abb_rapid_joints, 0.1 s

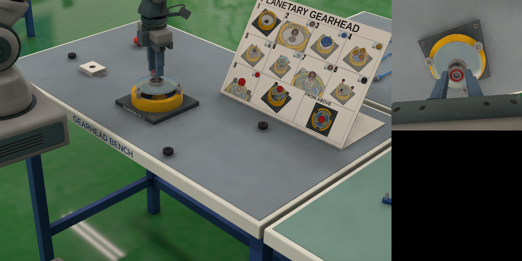R joints 10 25 6 122 -4 33 4, 474 -41 108, 1 0 -100, -10 -99 0, 31. Torso joints 574. Base. Camera -394 -1373 843, 52 69 -50, 80 -60 1
MoveAbsJ [10.4,24.6,5.6,122.3,-4.3,32.9,4.2], vmax, fine, tool0;
g_MoveTo 30.6;
Set_torso [573.7];
Set_base [0.0,0.0,0.0];

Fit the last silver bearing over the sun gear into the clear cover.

MoveAbsJ [10.2,26.2,5.4,122.7,-4.5,30.9,4.4], vmax, fine, tool0;
g_MoveTo 20.7;
Set_base [-0.2,0.0,0.0];
